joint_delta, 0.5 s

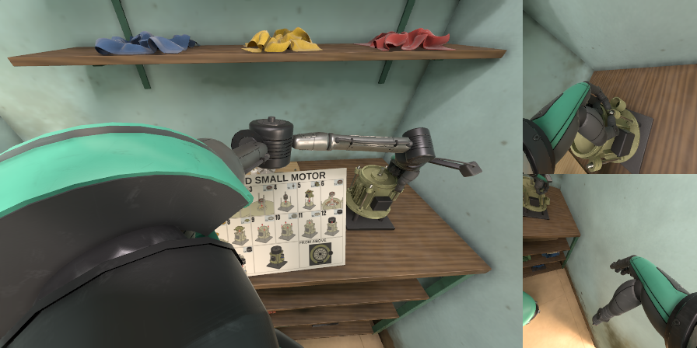R joints 114 105 -59 127 -72 100 -161, 259 -376 481, 0 0 -100, 99 14 0, 96, tips 15 -12 123, 21 106 124, 4 106 125, -13 107 122, -28 104 102. L joints 75 35 -79 73 45 -66 59, 651 198 176, 3 0 -100, -97 -25 -3, 6, tips 18 -31 107, 19 -60 108, 7 -44 68, -10 -42 60, -22 -40 54. Torso joints 415. Base. Head 57 39. Camera 50 72 585, 42 65 -63, 84 -55 -1

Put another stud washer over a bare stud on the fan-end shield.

L509503506507506487494499t500498500i499499500m500500505r500501505l501501505 E500500
